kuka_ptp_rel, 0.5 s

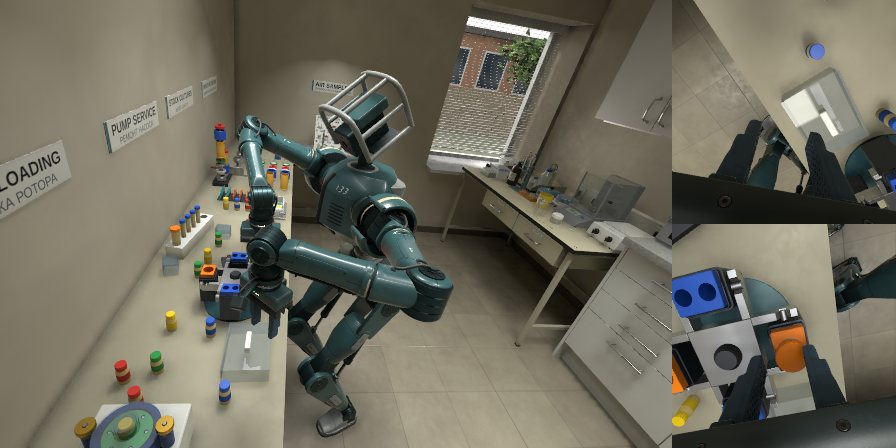R joints 116 5 -111 103 -66 68 15, 352 41 166, -2 -1 -100, -96 28 1, 37. L joints 116 71 -108 109 -79 94 -113, 407 350 214, -1 -1 -100, 49 -87 0, 44. Torso joints 356. Base. Camera 534 849 762, -41 -78 -48, -91 39 14

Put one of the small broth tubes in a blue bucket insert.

R: PTP_REL {A1 1.75, A2 17.73, A3 -4.26, A4 4.97, A5 -1.80, A6 2.28, A7 -13.21}
L: PTP_REL {A1 0.02, A2 0.09, A3 0.01, A4 -0.02, A5 0.01, A6 0.02, A7 -0.10}
